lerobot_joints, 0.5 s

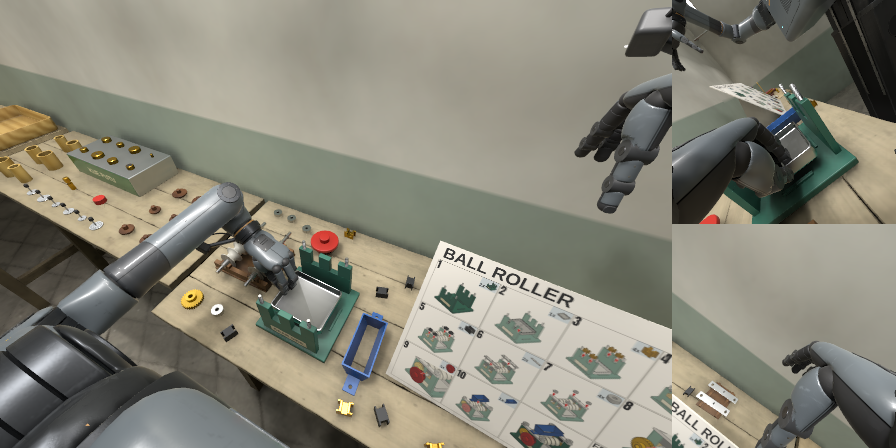R joints 91 74 -52 106 -98 90 -128, 521 -122 1227, 1 0 -100, 100 0 1, 96, tips 17 -13 122, 29 106 123, 6 107 125, -18 107 121. L joints -5 54 4 104 110 -93 -80, 391 314 854, -8 -30 -95, 7 95 -31, 0, tips 17 -42 122, 24 -55 125, 6 -54 124, -14 -43 57. Torso joints 660. Base. Head 27 44. Camera 123 37 1418, 64 32 -70, 45 -89 0
{"right_j1.pos": 90.9, "right_j2.pos": 73.7, "right_j3.pos": -52.5, "right_j4.pos": 105.5, "right_j5.pos": -97.7, "right_j6.pos": 90.5, "right_j7.pos": -127.7, "right_grip.pos": 100, "right_thumb_x.pos": 16.8, "right_thumb_y.pos": -12.7, "right_thumb_z.pos": 121.9, "right_index_x.pos": 29.1, "right_index_y.pos": 106.0, "right_index_z.pos": 123.5, "right_middle_x.pos": 5.6, "right_middle_y.pos": 107.0, "right_middle_z.pos": 124.6, "right_ring_x.pos": -18.0, "right_ring_y.pos": 106.8, "right_ring_z.pos": 121.1, "left_j1.pos": -5.1, "left_j2.pos": 53.7, "left_j3.pos": 4.0, "left_j4.pos": 104.4, "left_j5.pos": 109.6, "left_j6.pos": -93.3, "left_j7.pos": -80.4, "left_grip.pos": 0, "left_thumb_x.pos": 16.9, "left_thumb_y.pos": -41.5, "left_thumb_z.pos": 122.5, "left_index_x.pos": 24.2, "left_index_y.pos": -55.2, "left_index_z.pos": 124.8, "left_middle_x.pos": 5.6, "left_middle_y.pos": -54.2, "left_middle_z.pos": 124.2, "left_ring_x.pos": -13.6, "left_ring_y.pos": -42.9, "left_ring_z.pos": 56.8, "t1.pos": 660.1, "forward.pos": 0.0, "left.pos": 0.0, "turn_left.pos": 0.0, "pan.pos": 26.8, "tilt.pos": 44.5}

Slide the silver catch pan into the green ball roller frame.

{"right_j1.pos": 90.9, "right_j2.pos": 73.8, "right_j3.pos": -52.4, "right_j4.pos": 105.6, "right_j5.pos": -97.7, "right_j6.pos": 90.5, "right_j7.pos": -127.7, "right_grip.pos": 100, "right_thumb_x.pos": 16.8, "right_thumb_y.pos": -12.7, "right_thumb_z.pos": 121.9, "right_index_x.pos": 29.1, "right_index_y.pos": 105.9, "right_index_z.pos": 123.5, "right_middle_x.pos": 5.6, "right_middle_y.pos": 107.0, "right_middle_z.pos": 124.6, "right_ring_x.pos": -18.0, "right_ring_y.pos": 106.8, "right_ring_z.pos": 121.1, "left_j1.pos": -3.5, "left_j2.pos": 53.3, "left_j3.pos": 2.1, "left_j4.pos": 102.6, "left_j5.pos": 108.7, "left_j6.pos": -94.1, "left_j7.pos": -81.9, "left_grip.pos": 0, "left_thumb_x.pos": 21.9, "left_thumb_y.pos": -70.6, "left_thumb_z.pos": 107.4, "left_index_x.pos": 22.2, "left_index_y.pos": -35.3, "left_index_z.pos": 115.6, "left_middle_x.pos": 5.6, "left_middle_y.pos": -38.3, "left_middle_z.pos": 115.1, "left_ring_x.pos": -13.5, "left_ring_y.pos": -43.0, "left_ring_z.pos": 56.8, "t1.pos": 660.2, "forward.pos": 0.0, "left.pos": 0.0, "turn_left.pos": 0.0, "pan.pos": 26.8, "tilt.pos": 44.5}
